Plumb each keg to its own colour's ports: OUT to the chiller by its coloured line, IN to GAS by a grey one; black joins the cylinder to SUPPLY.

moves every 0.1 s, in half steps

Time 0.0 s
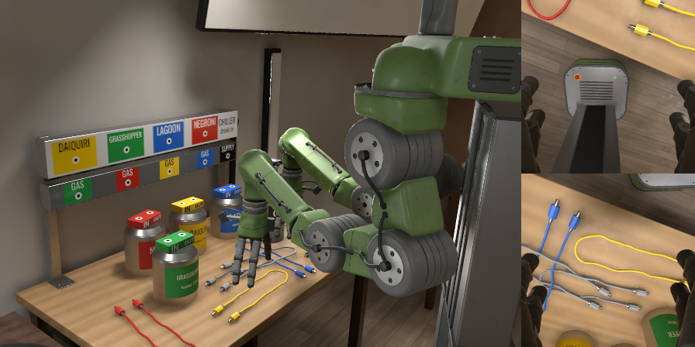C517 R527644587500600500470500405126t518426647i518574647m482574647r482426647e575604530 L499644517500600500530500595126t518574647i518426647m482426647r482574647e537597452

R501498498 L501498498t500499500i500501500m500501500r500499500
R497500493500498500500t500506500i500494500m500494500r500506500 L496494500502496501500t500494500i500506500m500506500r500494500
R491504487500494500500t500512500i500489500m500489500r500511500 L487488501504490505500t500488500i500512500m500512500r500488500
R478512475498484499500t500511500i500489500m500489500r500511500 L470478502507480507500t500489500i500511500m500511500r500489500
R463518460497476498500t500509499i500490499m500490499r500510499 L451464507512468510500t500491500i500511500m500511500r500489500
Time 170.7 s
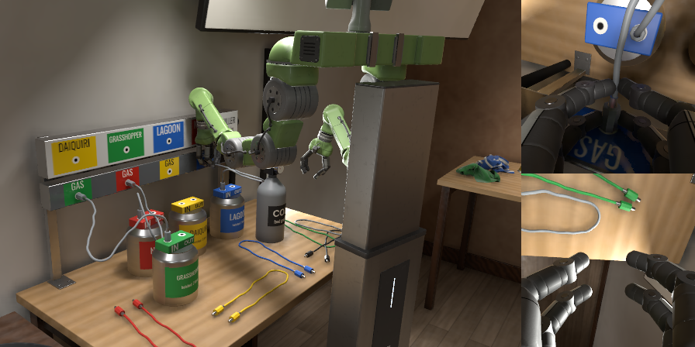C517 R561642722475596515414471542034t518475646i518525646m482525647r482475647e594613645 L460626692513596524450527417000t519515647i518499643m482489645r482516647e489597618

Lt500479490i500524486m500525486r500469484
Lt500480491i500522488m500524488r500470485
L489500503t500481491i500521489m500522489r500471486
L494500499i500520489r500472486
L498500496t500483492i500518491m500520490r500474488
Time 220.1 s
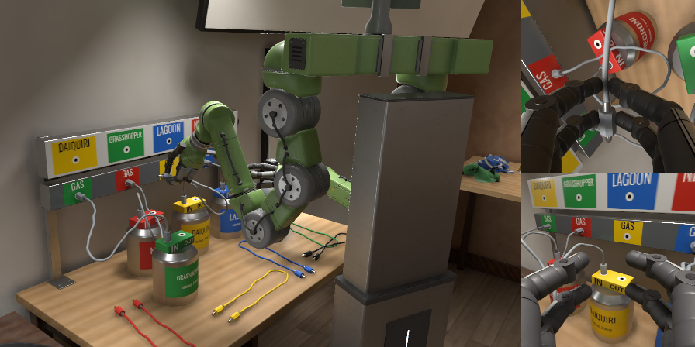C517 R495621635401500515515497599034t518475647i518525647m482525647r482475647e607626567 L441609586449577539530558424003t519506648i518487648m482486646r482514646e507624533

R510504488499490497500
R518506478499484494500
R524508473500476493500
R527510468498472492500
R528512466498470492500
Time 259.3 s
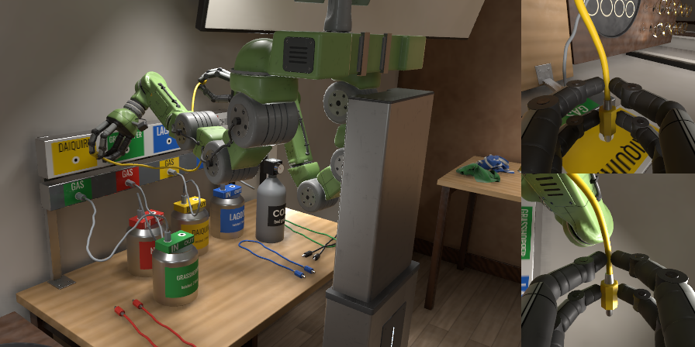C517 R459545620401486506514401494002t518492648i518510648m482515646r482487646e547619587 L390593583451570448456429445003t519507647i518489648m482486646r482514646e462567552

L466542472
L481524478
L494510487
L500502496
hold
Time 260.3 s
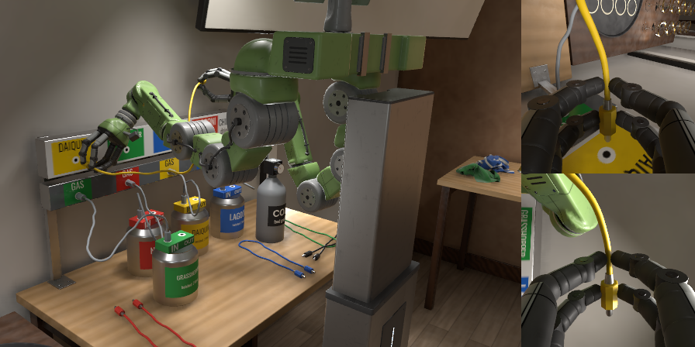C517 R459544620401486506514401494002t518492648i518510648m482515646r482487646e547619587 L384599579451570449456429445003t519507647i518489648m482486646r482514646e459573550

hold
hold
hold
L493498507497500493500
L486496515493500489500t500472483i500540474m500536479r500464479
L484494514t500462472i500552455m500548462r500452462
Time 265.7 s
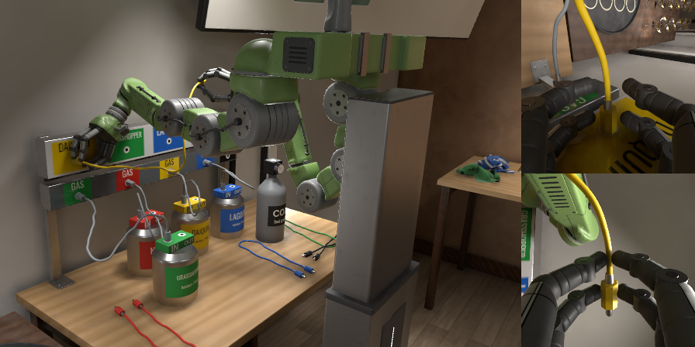C517 R459544619401486506514401494003t518493647i518511648m482515646r482487646e547619586 L377598586454571446452430447025t519521647i518480647m482480646r482521646e452560558

hold
hold
R501498494497504501500 L507492500t500505500i500495500m500495500r500504500
R504500490494508501500 L514484504
R509502489490514501500 L525472509t500503500
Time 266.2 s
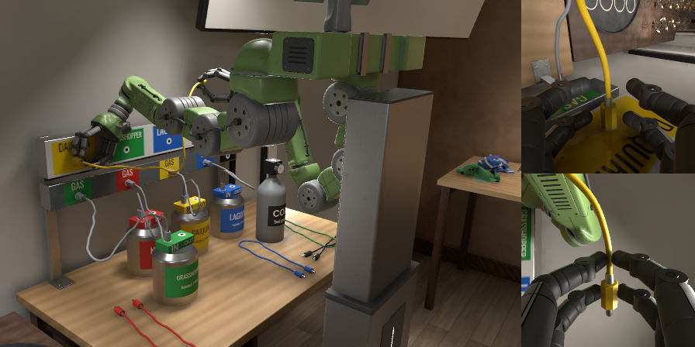C517 R459545619402486511514401496003t518493647i518511648m482515646r482487646e548620585 L379596587455571446452429447033t519525647i518476647m482476646r482524646e453559558

R514508490483520504500 L539464510
R514534500472524504500 L548462506
R512566515464524501500 L549464500499502502500
R505590529463518498500 L542462498500506507500
R497602536464510497500 L534460495503510514500
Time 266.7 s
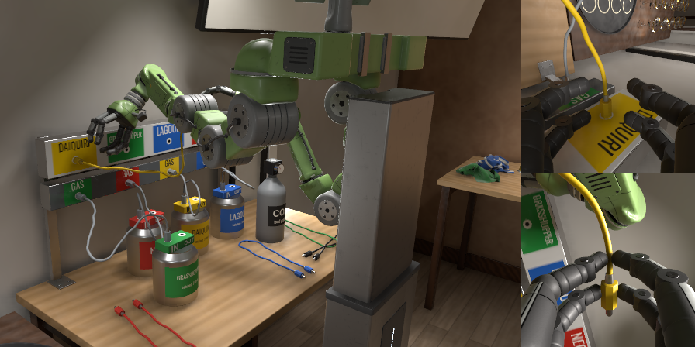C517 R461560623406492532515403521003t518493647i518511648m482515646r482487646e558624573 L389586589450569448453428448034t519525647i518475647m482475646r482525646e460557558

R491608537462504497500 L529450492504516519500
R489610533461500499500 L529440488502520523500
R492612528456498503500 L528432478502520527500
R492610524451498507500 L529430469502516527500
R496606521446498511500 L526430459500512526500
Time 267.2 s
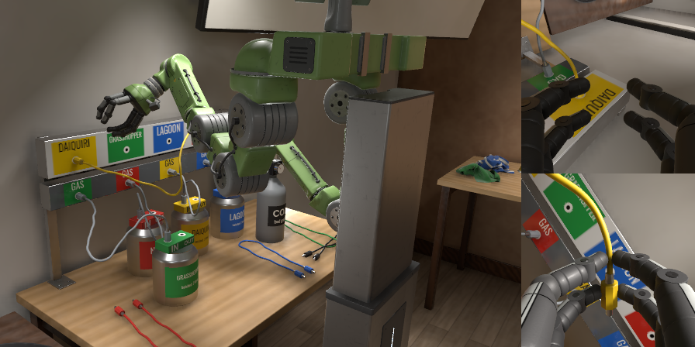C517 R458590632405503532517421558003t518493647i518511649m482515646r482487646e566626566 L396569585428557461462420453034t519525647i518475647m482475646r482525646e472568548

R496600521443498516500 L519434451501508524500
R498592522442500520500 L511440445501506524500
R501582524441502522500 L503448438502502523500
R508578529443506523500 L494468430508494517500
R512578534444510522500 L488488424519488512500
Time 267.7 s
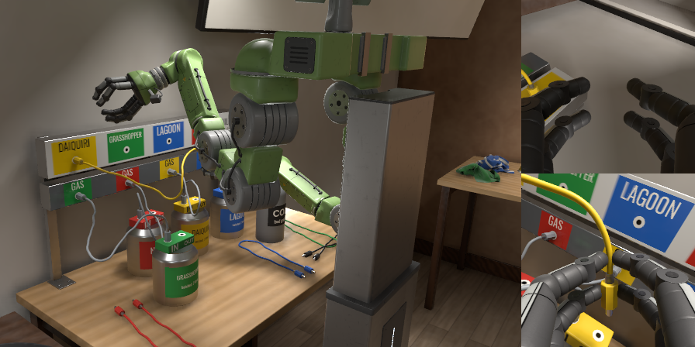C517 R459614639405501532530466589003t518493647i518512649m482515646r482487646e569628563 L397557569418544465477417450034t519525647i518475647m482475646r482525646e478576538

R512584538444514522500 L489510427529486506500
R505582541448516522500 L494526435536486503500
R477562540465512514500 L500530448536486499500
R450536535 L504526460531488496500
R449516525497502501500 L503518473521492497500
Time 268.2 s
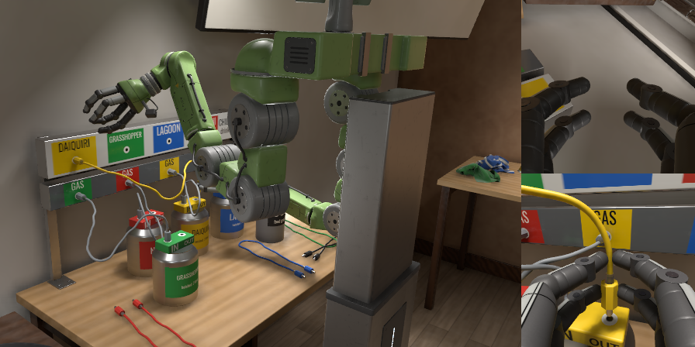C517 R455630649408501540540500592003t518493647i518512649m482515646r482487646e565630568 L397563556420553470484434427034t519525647i518475647m482475646r482525646e477583529

R465506514 L502512485513494499500
R485500505 L503504492
hold
R502498497
hold
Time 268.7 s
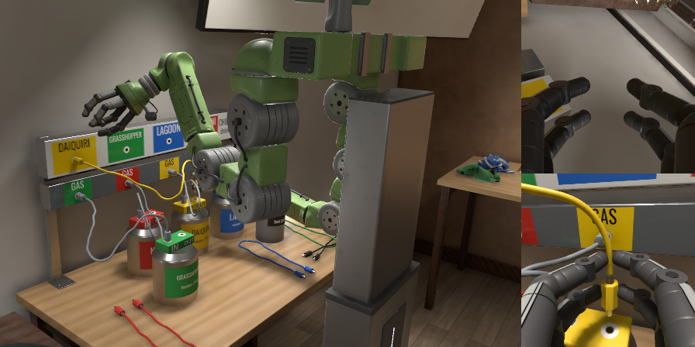C517 R450631651408501540540500592003t518493647i518512649m482515646r482487646e562630571 L397564554421555471486438423034t519525647i518475647m482475646r482525646e477584527

hold
hold
L500500500
R502498501 L500500500
hold
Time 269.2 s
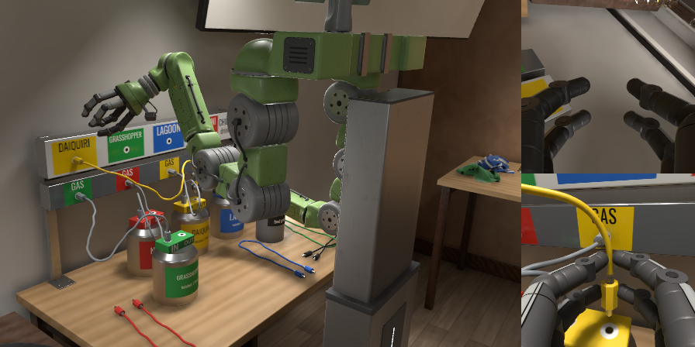C517 R450631652408501540540500592003t518493647i518512649m482515646r482487646e561630571 L396564554422555471486438423034t519525647i518475647m482475646r482525646e477584527

hold
hold
R504508493506500506500t500527483i500459472m500465479r500534479
R506518490511500512500t500537472i500447453m500452462r500547462
R506522494509500508500t500538471i500446451m500451461r500548461
R504518498
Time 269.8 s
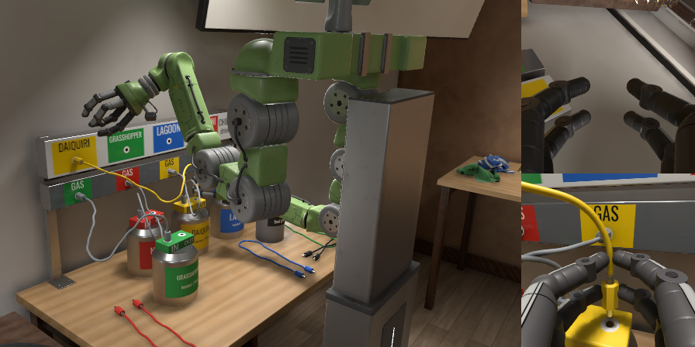C517 R451634651408494540540497592001t518494646i518512649m482515646r482488645e562632570 L396564554422555471486438423034t519525647i518475647m482475646r482525646e477584527

R501516498
R501512498
R501512498
R501510498
R501510498
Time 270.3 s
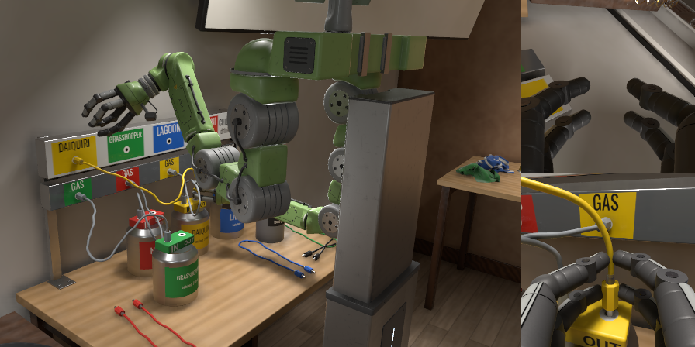C517 R451638651408494540540497592001t518494646i518512649m482515646r482489645e562632571 L396564554422555471486438423034t519525647i518475647m482475646r482525646e477584527

R502510497
R502510497
hold
Rm500450461
hold
R503508499
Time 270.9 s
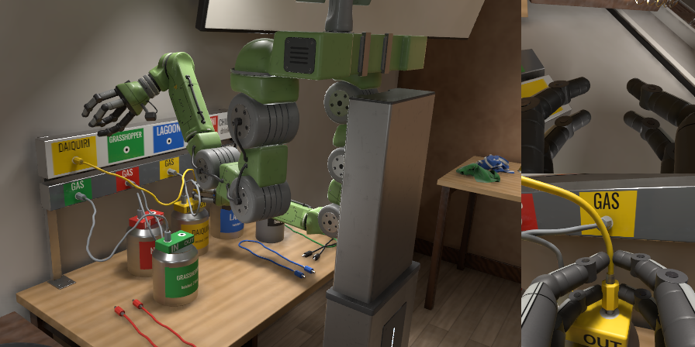C517 R451638651408494540540496592001t518494646i518512649m482515646r482489645e561632571 L396564554421555471486438423034t519525647i518475647m482475646r482525646e477584527

R503516499
R504526498
R504532498
R503532499
R504538498
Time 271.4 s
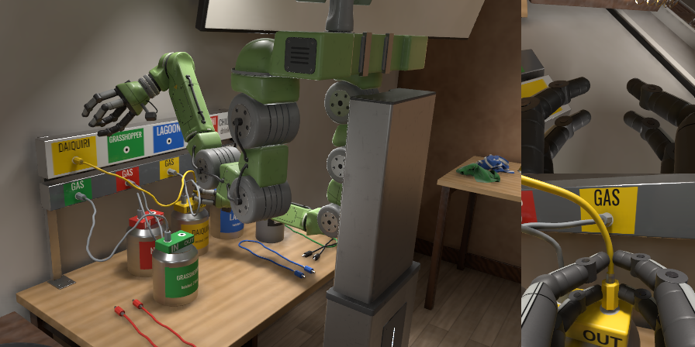C517 R450640651409492540540496592001t518494646i518512649m482515646r482488645e561632572 L397564554421555471486438423034t519525647i518475647m482475646r482525646e477584527

R504542498
R503544499
R503540499 L497502505
R503544499
R503548499
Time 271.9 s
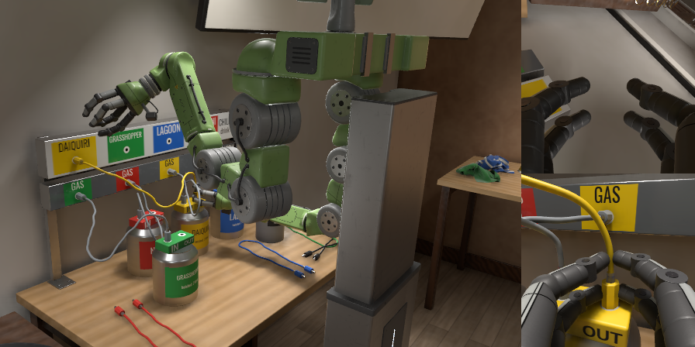C517 R451641650409491540540496592001t518495646i518512649m482515646r482489645e560632572 L397564553421555471486438423034t519525647i518475647m482475646r482525646e477584527

hold
hold
R503548499
hold
hold
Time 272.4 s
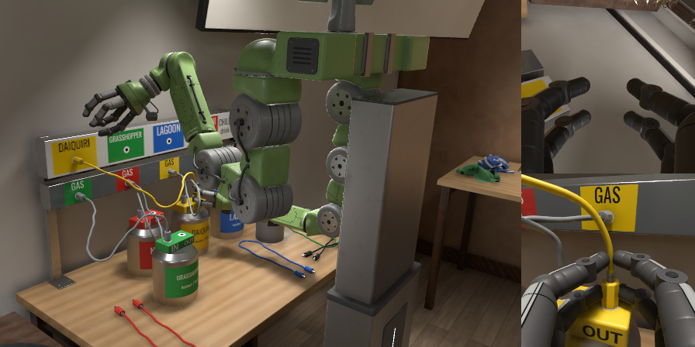C517 R451641650409490540540496592001t518495646i518512649m482515646r482489645e560632572 L397564553421555471486438422034t519525647i518475647m482475646r482525646e477584527

R503528499t500535474i500448455m500452464r500545465
R503512499t500532477i500451460m500456469r500541470
R502508501t500523485i500461473m500465479r500532480
Rt500502496i500486491m500486494r500511495
Rt500487500i500506497m500503500r500494501
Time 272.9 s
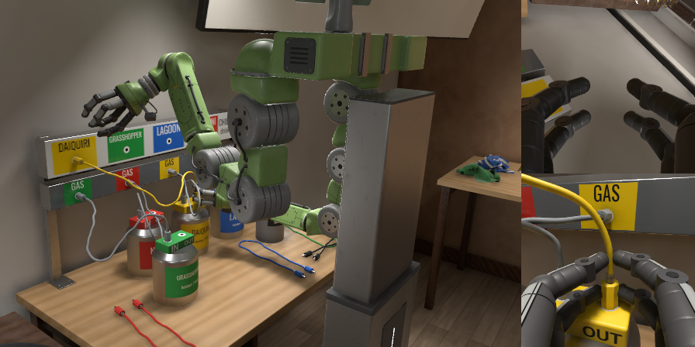C517 R451641651408493540540496592002t518494646i518512649m482515646r482488645e561632571 L396565554422555471486438423034t519525647i518475647m482475646r482525646e477584528

Rt500485501i500509498m500506500r500491501
Rt500485502i500512500m500506501r500491501
Rt500495501i500507501
Ri500502501m500501501
Rt500502500
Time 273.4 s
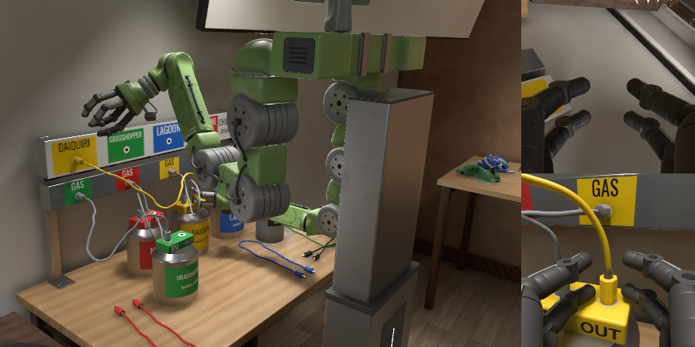C517 R451642651408494540540497592027t518478647i518522647m482521647r482478646e561632571 L396565554422555471486438423034t519525647i518475647m482475646r482525646e477584527

Ri500499500m500499500r500498501
Rr500499501
hold
Rr500501500
Rt500497500i500503500m500503500r500498500
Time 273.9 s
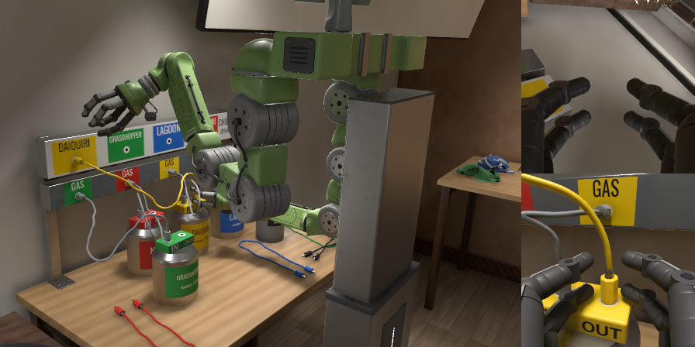C517 R451642651408494540540497592025t518479647i518521647m482521647r482477647e561632571 L396564554422555471486438423034t519525647i518475647m482475646r482525646e477584527

R509498494t500496500i500504500m500504500r500496500
R519498488r500496499
R533496481r500498499
R544494475r500500499
R554496463r500501500
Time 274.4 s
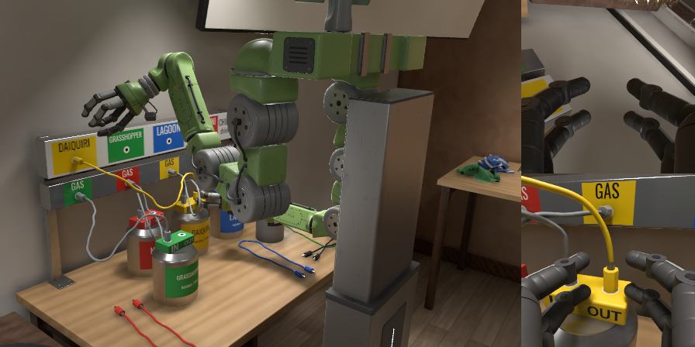C517 R457642647408495540540497592033t518475647i518525647m482524647r482474646e566632566 L396565554422555471486438423034t519525647i518475647m482475646r482525646e477584527

R558498453
R555508447
R548516445
R539520449
R531518458
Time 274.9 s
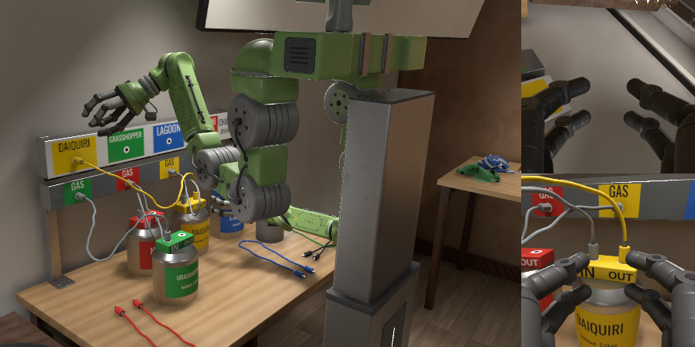C517 R470645634408495540540497592033t518475647i518525647m482524647r482475646e577629553 L396564554422555471486438423034t519525647i518475647m482475646r482525646e477584527

R524514470
R517508480
hold
R503500495
hold
R501500498
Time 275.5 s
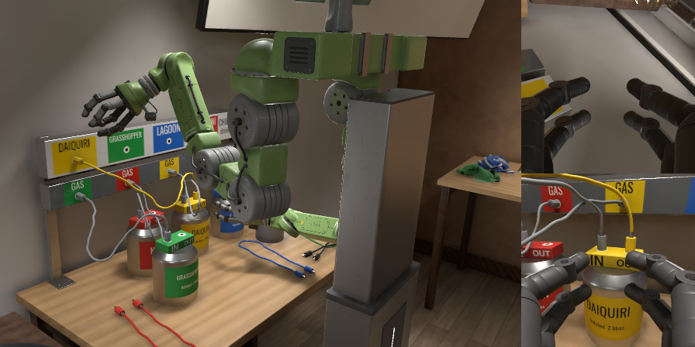C517 R474647630408494540540497592033t518475647i518525647m482524647r482475647e581628550 L396565554422555471486438423034t519525647i518475647m482475646r482525646e477584527

B499500500
B492497500
B478493500
B463488500
B453484500
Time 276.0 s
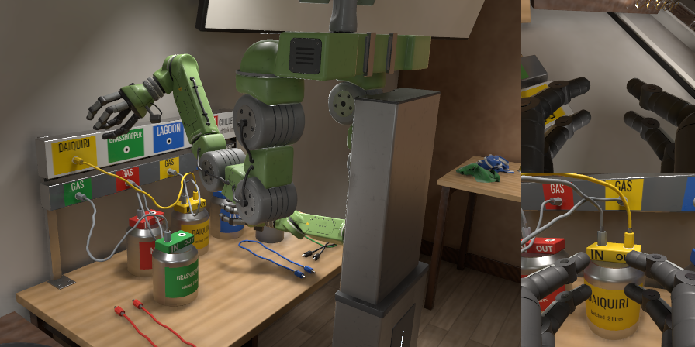C517 R480648627408495540540497592033t518475647i518525647m482524647r482475647e589628546 L402566552422555471485438423034t519525647i518475647m482475646r482525646e485584524

B448482500
B449483500
B456486500
B468490500
B484495500
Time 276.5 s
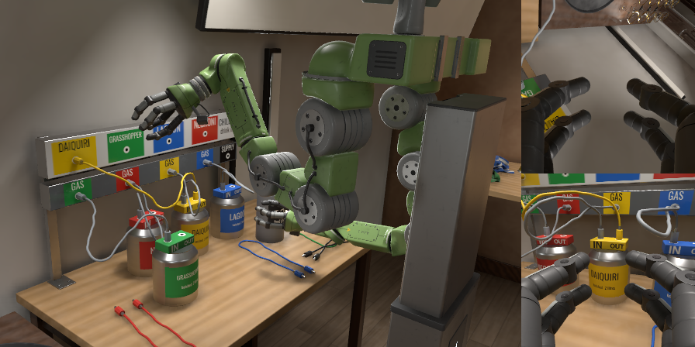C517 R507646618409493540540497592033t518475647i518525647m482524647r482475647e613628538 L430563542421554471486438423034t519525647i518475647m482475646r482525646e509584516

hold
hold
hold
hold
hold
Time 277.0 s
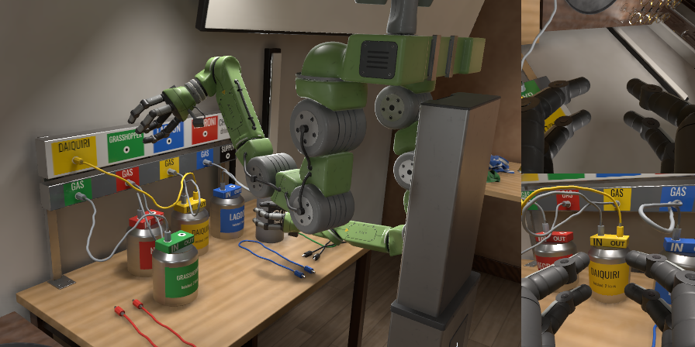C517 R506647618408495540540497592033t518475647i518525647m482524647r482475647e614628538 L428565543422555471485438423034t519525647i518475647m482475646r482525646e510584515

hold
hold
hold
hold
L497502501
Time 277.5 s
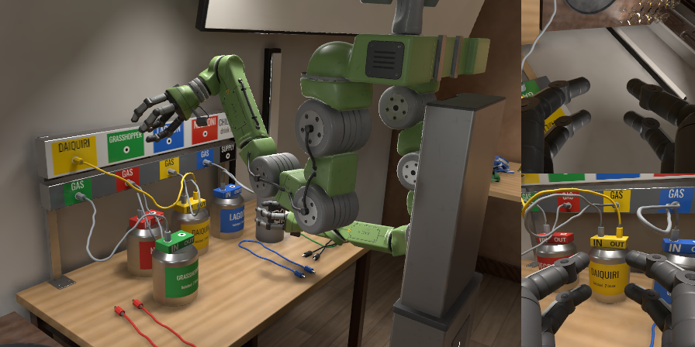C517 R507647618408494540540497592033t518475647i518525647m482524647r482475647e614628538 L430565542422555471486438423034t519525647i518475647m482475646r482525646e510584515

R502498501499498502500 L508504503497506498500
R504498505497498505500 L520510510494512494500
R507496516495496508500 L531522522490524489500e515516495
R506496525493492512500e485506505 L541534535485536486500e519526493
R507494535491490514500e463508522 L551546544480546483500
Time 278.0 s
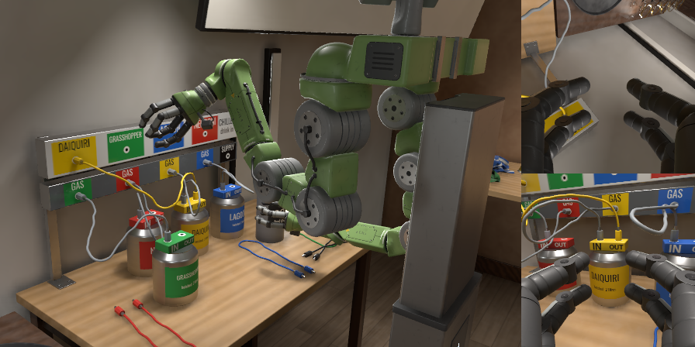C517 R508646621408491537537502593033t518475647i518525647m482524647r482475647e610630539 L435570547421558480468434432034t519525647i518475647m482475646r482525646e513588514

R512492541490488515500 L557550548477552483500
R518488542489488514500 L564550545476554482500e529528480
R526486542491488511500e482508514 L568548543475554484500e524528484
R532482544493488507500e470506533 L569546541476556485500
R537480547492488505500 L569546541477556488500
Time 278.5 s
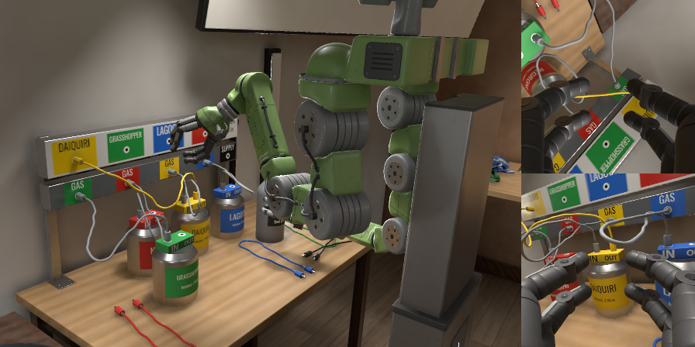C517 R513643632405483528526514596033t518475647i518525647m482524647r482475647e601632546 L452583561427568504434430472034t519525647i518475647m482475646r482525646e521595508

R542480545494490499500 L568546538477556488500
R546480543497492493500 L568548535476556490500
R546476540497492489500 L569548534476556490500
R546474536496494483500 L570550535476556490500
R544474528497496479500 L569550534476556492500
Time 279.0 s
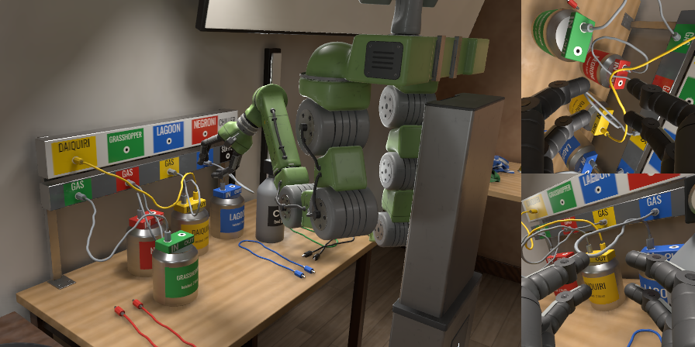C517 R525638644403491521519517597033t518475647i518525647m482524647r482475647e596632555 L471597572441577522427437526034t519525647i518475647m482475646r482525646e527598502

R543478522494496475500 L567552533476558492500
R543480518493500470500 L566556534476558492500
R546480517494504468500 L563560535476556492500
R547482515492508467500 L562564537475556494500
R549480516491510469500 L561566538475558494500
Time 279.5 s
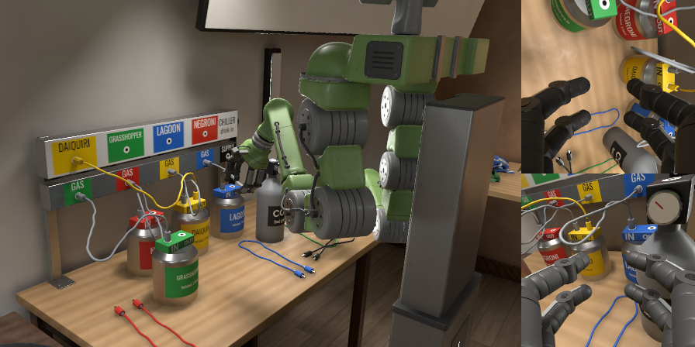C517 R537634649404519522525517595033t518475647i518525647m482524647r482475647e596631559 L489613582460587530450452573034t519525647i518475647m482475646r482525646e529601501

R551480516490514470500 L560568540477558495500
R554480515490518470500 L558570539477558495500
R553478514492520471500 L558570539476558497500
R549476512493520474500 L557572538478558498500
R542480508496518481500 L557574538478556498500
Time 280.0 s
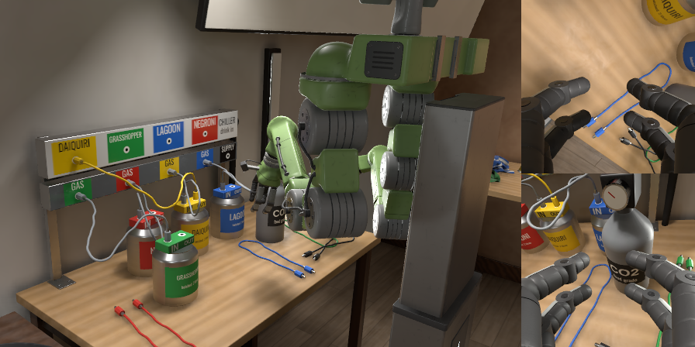C517 R551630654417545534544515588033t518475647i518525647m482524647r482475647e596630562 L505632594478594525496474596034t519525647i518475647m482475646r482525646e530602507

R532484506497514486500 L557576538479556496500
R518490502498508492500 L557574538479558496500
R507494500 L556574535479558496500
L558572532480558494500
L561570527481558493500
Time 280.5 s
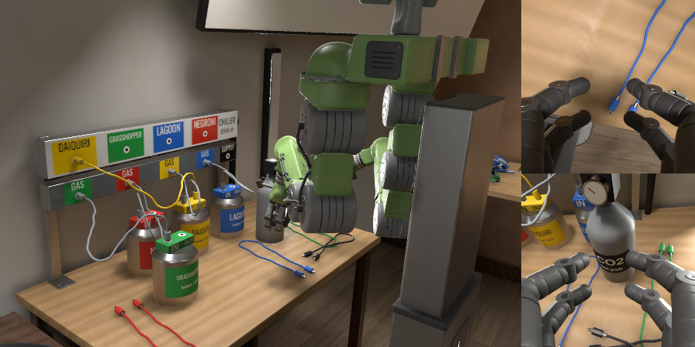C517 R556628656423551539552514585033t518475647i518525647m482524647r482475647e597629562 L521653603492599511546494588034t519525647i518475647m482475646r482525646e532601520

L563570520482558491500
L561572515482556491500
L544576509488540493500
L524574503496522495500
L508558498
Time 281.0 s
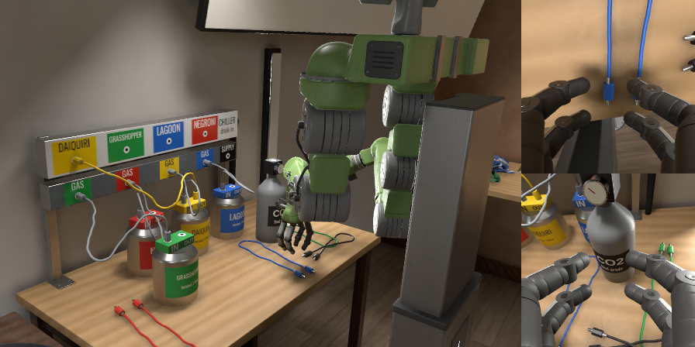C517 R556628656423551539551514585033t518475647i518525647m482524647r482475647e596629562 L534673607501600499578500563034t519525647i518475647m482475646r482525646e534601531

L501536498
L499516497
hold
L499500497500500500500
hold
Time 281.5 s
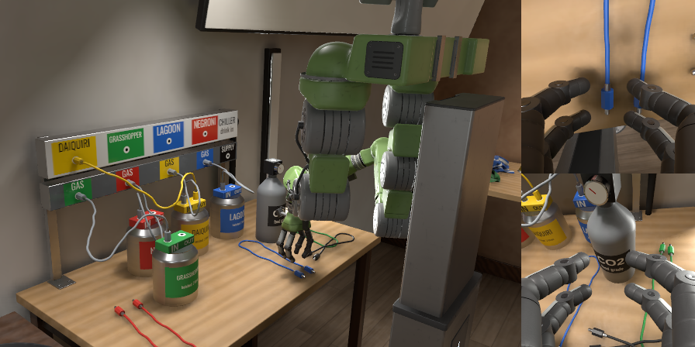C517 R556628656423551538551513585033t518475647i518525647m482524647r482475647e596629562 L535679607501600499578500562034t519525647i518475647m482475646r482525646e534603531

hold
L501526494t500497500i500503500m500502500r500498500
L503554492502498501500t500498499i500504499m500503499r500497499
L503556492t500493498i500511497m500511497r500489497
L502542497t499500500i500501500m500500501r500500501
